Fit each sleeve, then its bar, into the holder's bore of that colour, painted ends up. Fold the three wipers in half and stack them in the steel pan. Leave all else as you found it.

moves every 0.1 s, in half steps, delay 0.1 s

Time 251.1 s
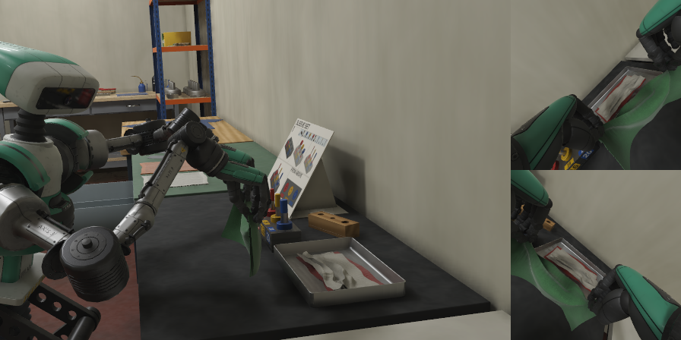C511 R498585573517598505594482528000t515537623i521546624m503545624r487547622l472549609e435583497 L493586620518598499402518506000t520457622i521446627m505460622r487453622l472451609e428560700

B524504499
L498500499 B516502499
B508501500
hold
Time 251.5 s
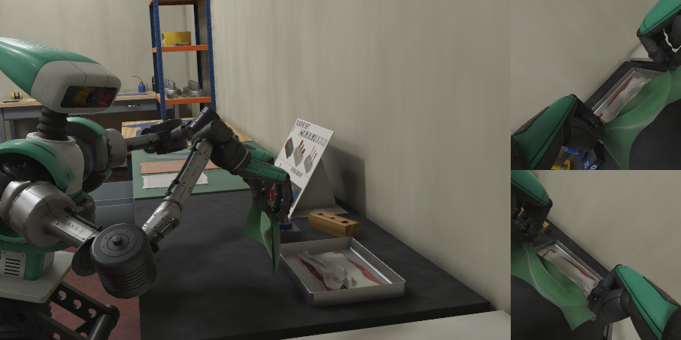C511 R508586575517598505595483528000t515537623i521546624m503545624r487547622l472549609e442583498 L503586622517598499402517506000t520457622i521446627m505460622r487453622l472451609e436560701

hold
hold
hold
hold
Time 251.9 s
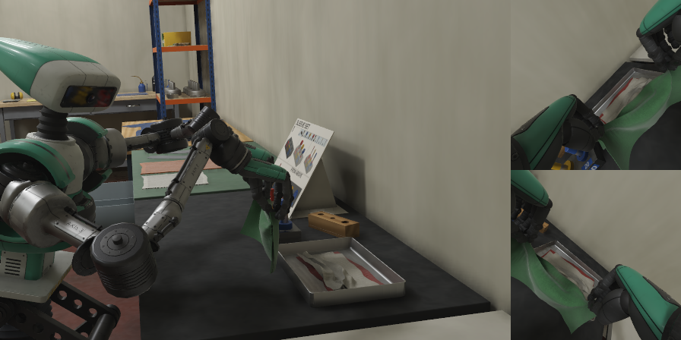C511 R507585575517598505594482528000t515537623i521546624m503545624r487547622l472549609e442583498 L501585622518598499402518506000t520457622i521446627m505460622r487453622l472451609e436560701

hold
hold
hold
hold
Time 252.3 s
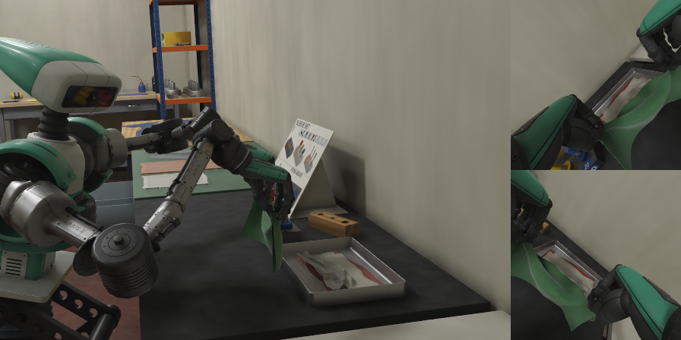C511 R507585575517598505594482528000t515537623i521546624m503545624r487547622l472549609e442583498 L502586622518598499402518506000t520457622i521446627m505460622r487453622l472451609e436560701

hold
hold
hold
hold
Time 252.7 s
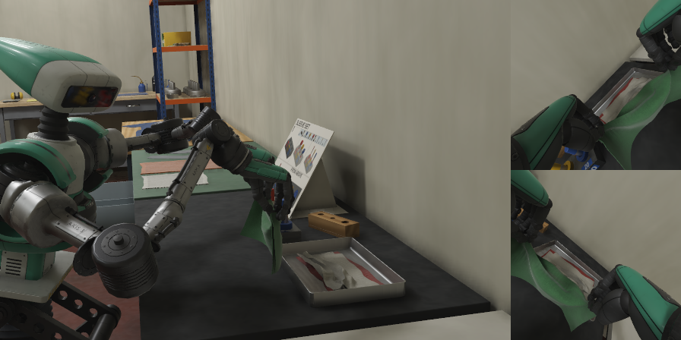C511 R507585575517598505594482528000t515537623i521546624m503545624r487547622l472549609e442583498 L502586622518598499402518506000t520457622i521446627m505460622r487453622l472451609e436560701

hold
hold
hold
hold
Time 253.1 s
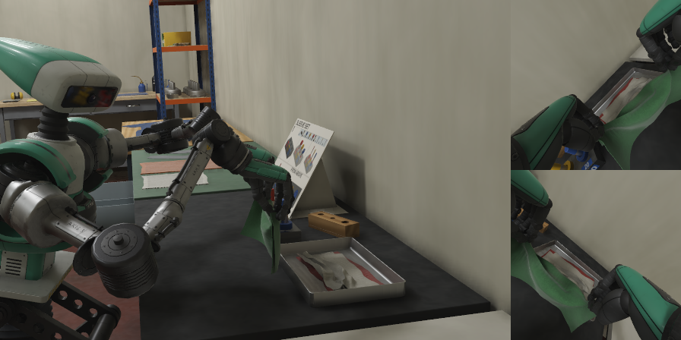C511 R507585575517598505594482528000t515537623i521546624m503545624r487547622l472549609e442583498 L502586622518598499402518506000t520457622i521446627m505460622r487453622l472451609e436560701

hold
hold
hold
hold
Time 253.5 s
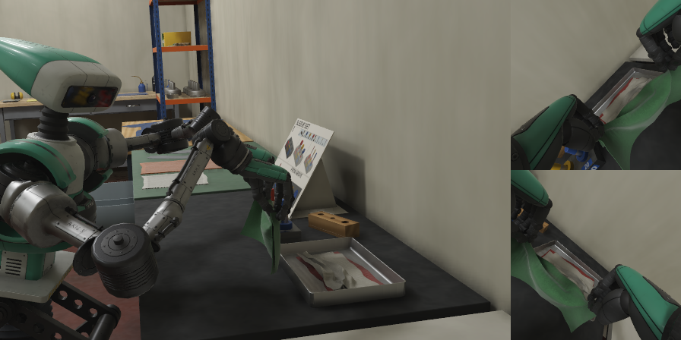C511 R507585575517598505594482528000t515537623i521546624m503545624r487547622l472549609e442583498 L502586622518598499402518506000t520457622i521446627m505460622r487453622l472451609e436560701

hold
hold
hold
hold
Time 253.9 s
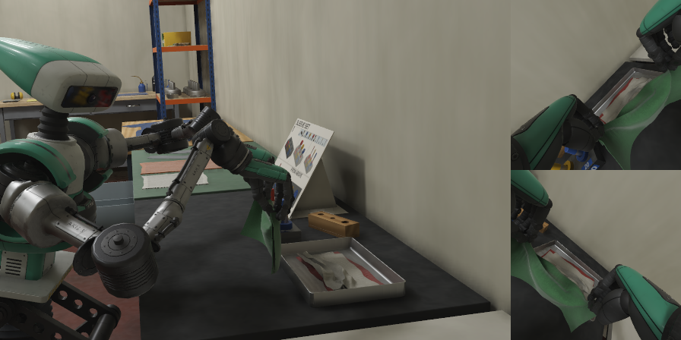C511 R507585575517598505594482528000t515537623i521546624m503545624r487547622l472549609e442583498 L502586622518598499402518506000t520457622i521446627m505460622r487453622l472451609e436560701

hold
hold
hold
hold
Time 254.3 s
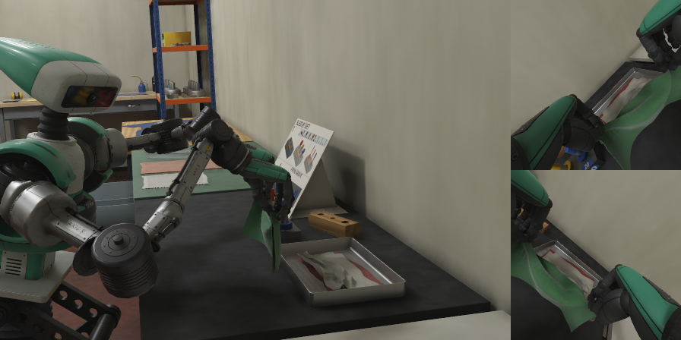C511 R507585575517598505594482528000t515537623i521546624m503545624r487547622l472549609e442583498 L502586622518598499402518506000t520457622i521446627m505460622r487453622l472451609e436560701

hold
R512500501501500498500 L510500501501500498500
R526500503502500494500 L524500503500500494500
R552500507503498488500 L548500506499498489500
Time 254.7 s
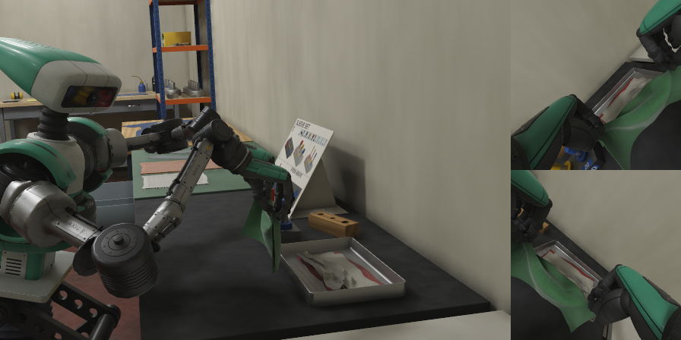C511 R508585575517598505594482528000t515537623i521546624m503545624r487547622l472549609e442583498 L502586622518598499402518506000t520457622i521446627m505460622r487453622l472451609e436560701

R576500510505496483500 L570500510499496483500
R594502513508496481500 L588502513500496479500
R602502513508496479500 L598502514500498477500e512508487
R606502514507498477500 L602500513498498477500
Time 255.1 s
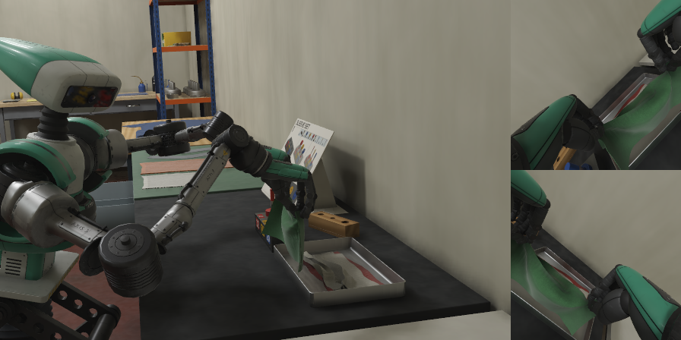C511 R522585577526596509592472529000t515536623i521546624m503545624r487547622l472549609e444584502 L516586624528596499404528504000t520457622i521446627m505460622r487453622l472451609e438562699

R607500512507498475500 L602498513499496475500
R606502514507496475500 L600502515499496475500
R607502512509496476500e521496542 L602500515499496475500e521514471
R606502514509496476500 L602500515499496475500e525512466
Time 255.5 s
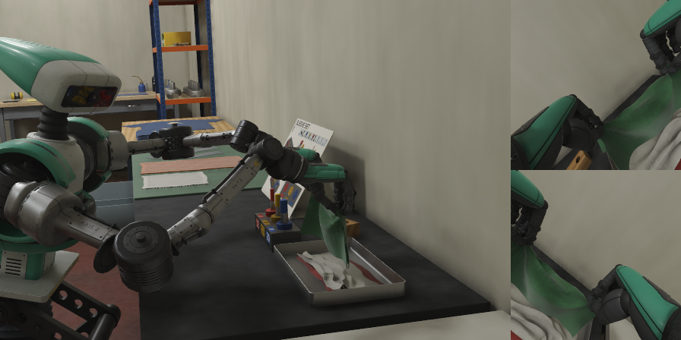C511 R544585580540591514586458529000t515536623i521546624m503545624r487547622l472549609e448585510 L537586626543590500410543502000t520457622i521446627m505460622r487453622l472451609e442564694

R604500514507498475500 L600498513499496475500e526512462
R599500512507498477500 L594500513498496477500e524516459
R590498512506498479500 L584500512498498479500e522514459
R567498507505498483500 L562498508499498483500
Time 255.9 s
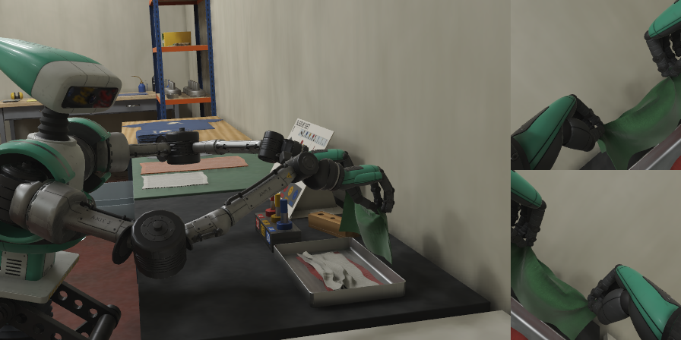C511 R566586583552583520578444529000t514536623i521546624m503545624r487547622l472549609e453583521 L558586629556583501417556500000t520457622i521446627m505460622r487453622l472451609e447567687

R542498506503500488500 L538498505500498487500
R520498502 L516496501
L504498499
R500498500501500498500
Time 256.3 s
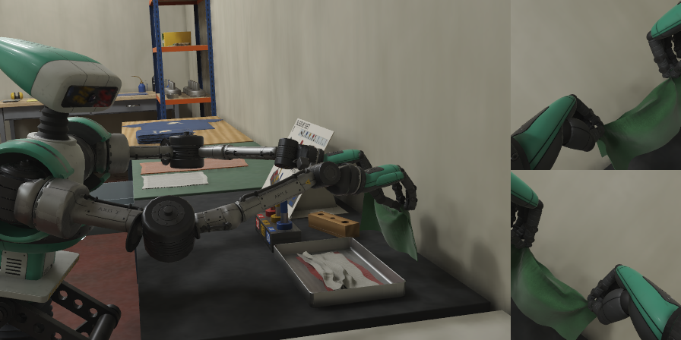C511 R576585584558578522573438528000t514536623i521546624m503545624r487547622l472549609e456579529 L567586630563578501422563499000t520457622i521446627m505460622r487453622l472451609e450568681

hold
hold
hold
hold
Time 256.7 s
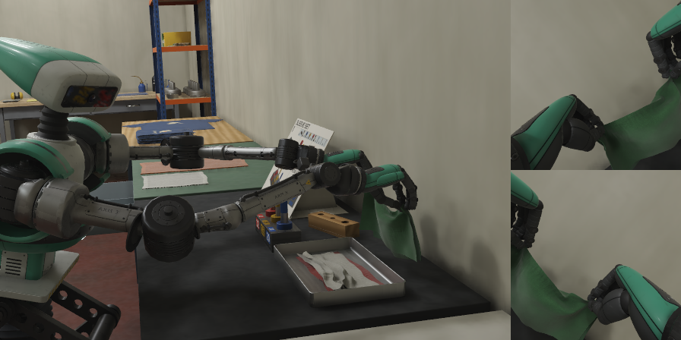C511 R576585584559578522573437528000t514536623i521546624m503545624r487547622l472549609e456579529 L567586630563578501422563499000t520457622i521446627m505460622r487453622l472451609e450568681

L499498502
L499496502
hold
hold
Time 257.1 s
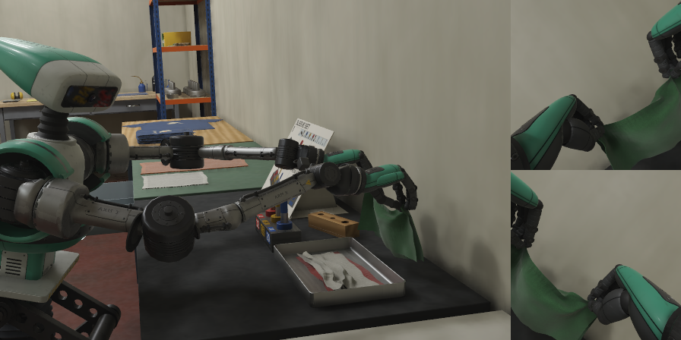C511 R576585584559578522573437528000t514536623i521546624m503545624r487547622l472549609e456579529 L567586631563578501422563499000t520457622i521446627m505460622r487453622l472451609e450568681

hold
hold
hold
hold
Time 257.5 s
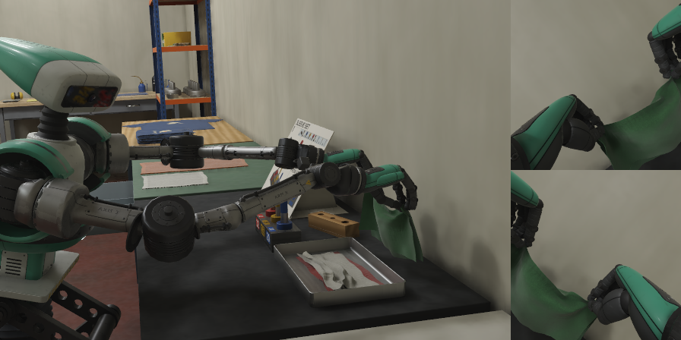C511 R576585584559578522573437528000t514536623i521546624m503545624r487547622l472549609e456579529 L567585631563578501422563499000t520457622i521446627m505460622r487453622l472451609e450568682

hold
hold
hold
hold
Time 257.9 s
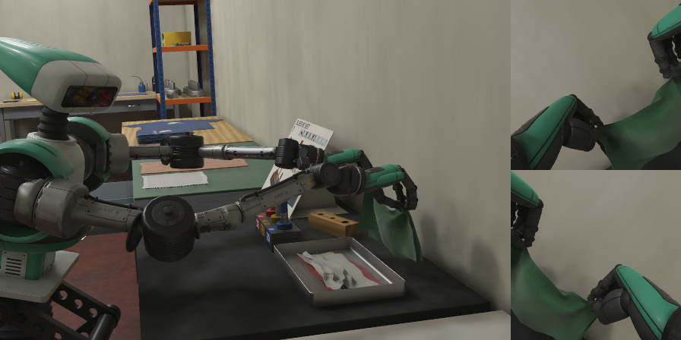C511 R576585584559578522573437528000t514536623i521546624m503545624r487547622l472549609e456579529 L567585631563578501422563499000t520457622i521446627m505460622r487453622l472451609e450568682

hold
hold
hold
hold
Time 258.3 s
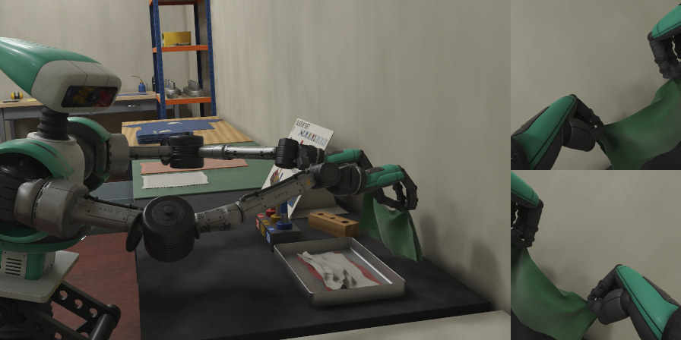C511 R576585584559578522573437528000t514536623i521546624m503545624r487547622l472549609e456579529 L567585631563578501422563499000t520457622i521446627m505460622r487453622l472451609e450568682

hold
hold
hold
hold
R499510498 L502510499
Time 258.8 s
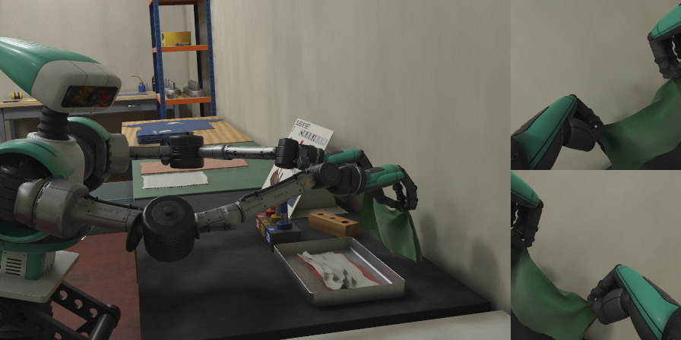C511 R576585584559578522573437528000t514536623i521546624m503545624r487547622l472549609e456579529 L567585631563578501422563499000t520457622i521446627m505460622r487453622l472451609e450568682

R499522498501500498500 L506524500501498498500
R498542493501502496500 L511544499499498496500
R496554491501504496500 L513554498500498494500
R488554490 L503554497501498498500
